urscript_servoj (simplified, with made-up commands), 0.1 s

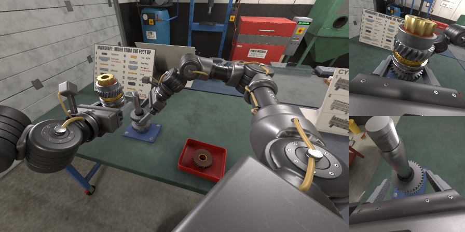R joints 84 60 -77 109 -54 7 -98, 573 -252 114, 36 61 -71, 86 -50 0, 98. L joints 78 4 -59 121 -68 -57 -57, 499 -142 259, 62 -74 -26, -77 -64 0, 72. Torso joints 636. Head -40 41. Camera 117 -54 520, 57 -48 -66, -64 -77 0
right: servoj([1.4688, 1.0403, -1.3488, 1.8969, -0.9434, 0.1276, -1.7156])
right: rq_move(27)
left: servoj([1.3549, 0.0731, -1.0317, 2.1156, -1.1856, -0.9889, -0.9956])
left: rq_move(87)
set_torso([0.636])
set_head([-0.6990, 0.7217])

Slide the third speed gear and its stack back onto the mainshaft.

right: servoj([1.5065, 1.0845, -1.3453, 1.9189, -0.9976, 0.1672, -1.7664])
left: servoj([1.3083, 0.0326, -1.0230, 1.9855, -1.0069, -0.9847, -1.2418])
left: rq_move(111)
